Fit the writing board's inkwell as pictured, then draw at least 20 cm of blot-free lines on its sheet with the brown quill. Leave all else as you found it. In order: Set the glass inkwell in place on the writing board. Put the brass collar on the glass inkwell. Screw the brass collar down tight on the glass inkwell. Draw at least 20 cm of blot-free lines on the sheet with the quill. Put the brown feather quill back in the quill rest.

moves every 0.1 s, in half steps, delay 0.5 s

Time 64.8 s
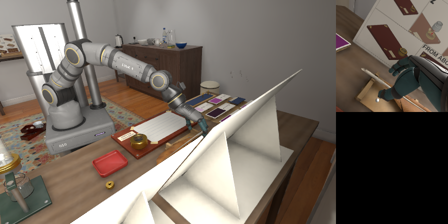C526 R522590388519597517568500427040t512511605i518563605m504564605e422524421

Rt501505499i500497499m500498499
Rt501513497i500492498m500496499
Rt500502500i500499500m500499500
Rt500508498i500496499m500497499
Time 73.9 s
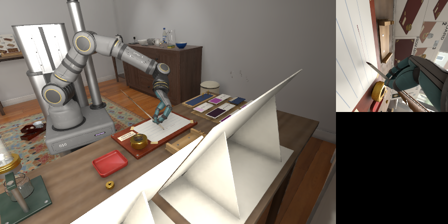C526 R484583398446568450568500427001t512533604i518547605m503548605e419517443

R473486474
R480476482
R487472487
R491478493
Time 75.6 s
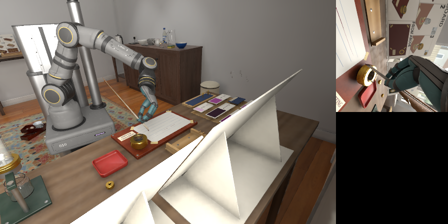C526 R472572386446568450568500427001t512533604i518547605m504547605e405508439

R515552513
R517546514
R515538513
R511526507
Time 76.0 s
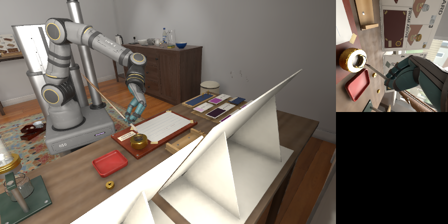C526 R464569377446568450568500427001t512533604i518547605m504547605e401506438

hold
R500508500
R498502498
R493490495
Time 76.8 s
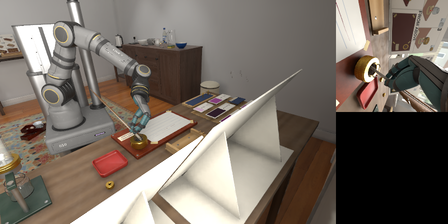C526 R468579379446568450568500427001t512533604i518547605m504547605e407509438

R516456517
R543474544
R565496568
R577514585
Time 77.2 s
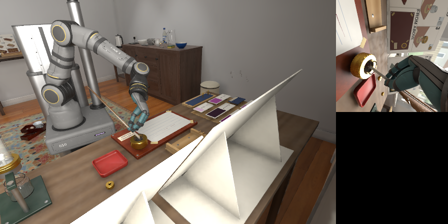C526 R466575378446568450568500427001t512533604i518547605m504547605e403507438

R580526595
R580532597
R580534599
R580534599
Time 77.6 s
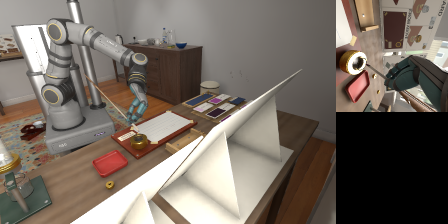C526 R469568381446568450568500427001t512533604i518547605m504547605e404507439

R580534597
R576532593
R569530584
R544532558
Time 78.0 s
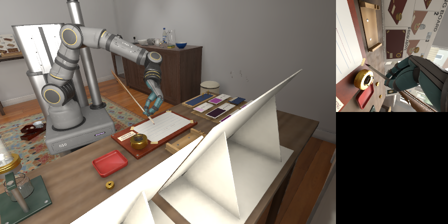C526 R482571396446568450568500427001t512533604i518547605m504547605e415514442

R519534530
R498528504
R485522487
R474514476
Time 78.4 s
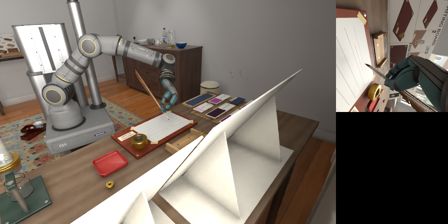C526 R495576412446568450568500427001t512533604i518547605m504547605e426525447

R467510469
R464506465
R462506466
R462504466
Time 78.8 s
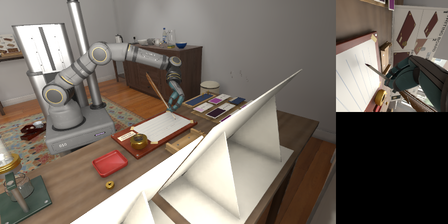C526 R498581418446568450568500427001t512533604i518547605m504547605e429528449

R462504466
R462502464
R462502466
R462502466
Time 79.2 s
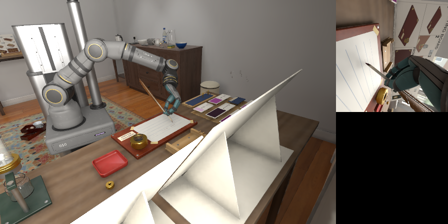C526 R494582413446568450568500427001t512533604i518547605m504547605e425523447

R462502466
R462502466
R462502466
R464502465
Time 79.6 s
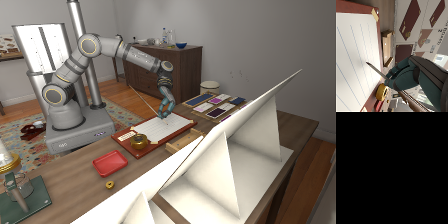C526 R488583407446568450568500427001t512533604i518547605m504547605e421519445

R462504466
R462504466
R464500465
R469494469
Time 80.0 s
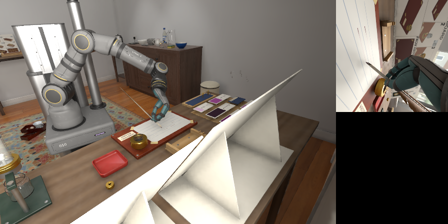C526 R482583402446568450568500427001t512533604i518547605m504547605e417515444

R473486474
R480478482
R485472487
R491478493
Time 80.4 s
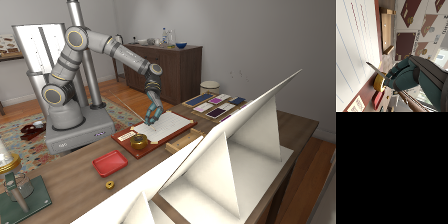C526 R476583397446568450568500427001t512533604i518547605m504547605e413512442

R496488496
hold
hold
hold
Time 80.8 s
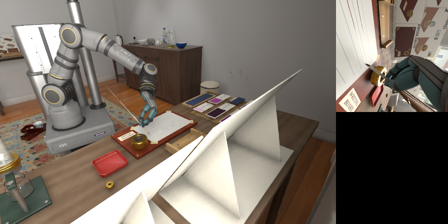C526 R472580393446568450568500427001t512533604i518547605m504547605e409510441

R512502497505500493500
R526502495513500487500
R545502492524500476500
R561502490533500465500
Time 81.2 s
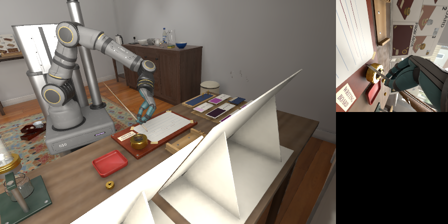C526 R471578392446568450568500427001t512533604i518547605m504547605e408509441

R575504489540500458500
R587506487544500453500
R593510487545498451500
R597512486545498449500
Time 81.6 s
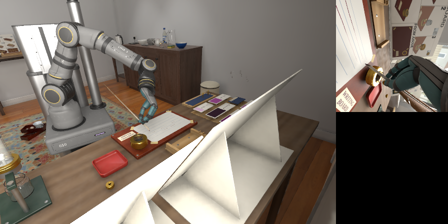C526 R475578392450574454568500427001t512533604i518547605m504547605e408509440

R599516484543498450500
R599520484541500452500
R597526484538500456500
R593530487536500460500
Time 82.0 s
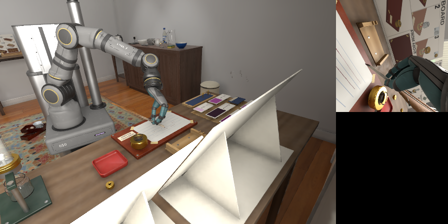C526 R489579391470592474568501427001t513533604i518547605m504547605e410511436

R589534487532500463500
R581534488529500467500
R560536492522500476500
R536538494513500485500
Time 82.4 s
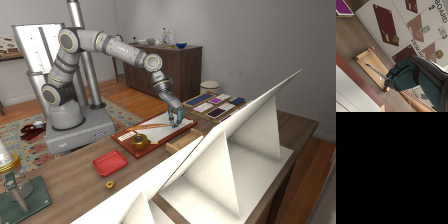C526 R506582390495600497568501427001t513533604i518547605m504547605e415515430

R516536498
R506532499
R502522500502500498500
hold
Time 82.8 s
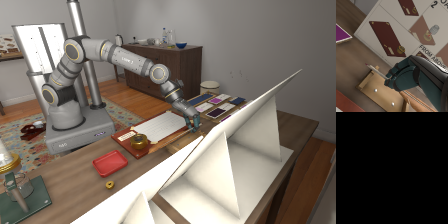C526 R520587389513598513568501427001t513533604i518547605m504547605e421523423

R498506498
hold
hold
hold
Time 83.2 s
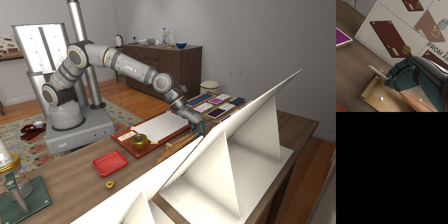C526 R522592389517597516569500427001t513533604i518547605m504547605e423525421

Rt501502500i500498500m500499500
Rt501500500i500499500m500499500
Rt500499500i500501500m500501500
Rt500499500i500502500m500502500
Rt500498500i500503500m500503500
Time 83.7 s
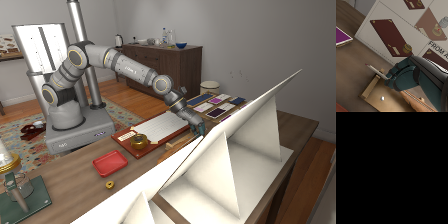C526 R522593389517597516568500427001t513533604i518547605m504547605e423525421

Rt500497500i500503500m500504500
Rt500491500i500509500m500508500
Rt500486500i500513500m500512500
Ri500510500
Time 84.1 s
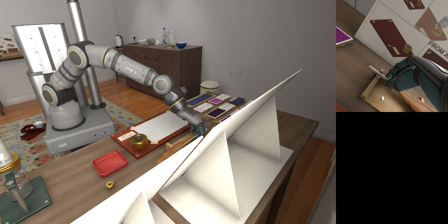C526 R522593389517597516569500427004t513532605i518548605m503548605e423525421

hold
hold
hold
Rt500499500
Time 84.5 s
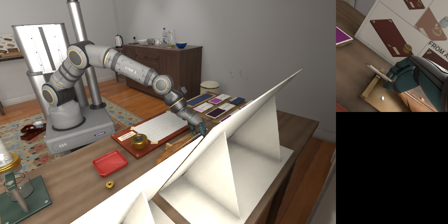C526 R522593389517597516569500427020t513524605i518557605m503557605e423525421

hold
R498494498
R496478496
R487458495
R480440500
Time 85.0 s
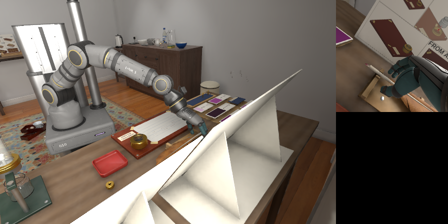C526 R522593389517597516569500427033t513516604i518562605m503562605e423525421

R467428511
R454418527
R443416538
R438416544
R442426542
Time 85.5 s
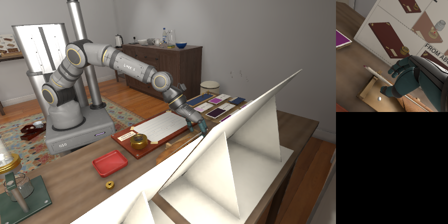C526 R521587388517597516568500427033t513516604i518562605m503562605e421523421

R453442533
R468462521
R483480512
hold
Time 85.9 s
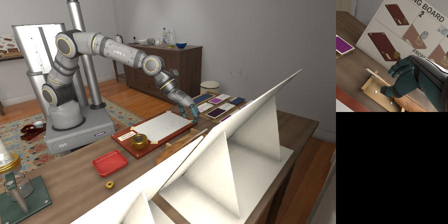C526 R513574393517597516568500427033t513516604i518562605m503562605e411514426

hold
hold
hold
hold
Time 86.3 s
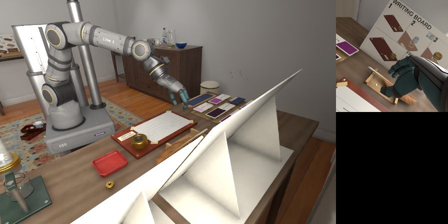C526 R507565398517597516568500427033t513516604i518562605m503562605e405509429

hold
hold
hold
hold
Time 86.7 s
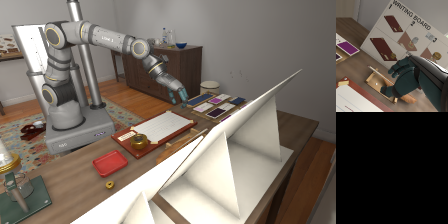C526 R507565398517597516569500427033t513516604i518562605m503562605e404509429

hold
hold
hold
hold
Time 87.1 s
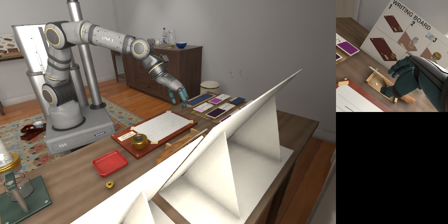C526 R507565398517597516569500427033t513516604i518562605m503562605e404509429

done
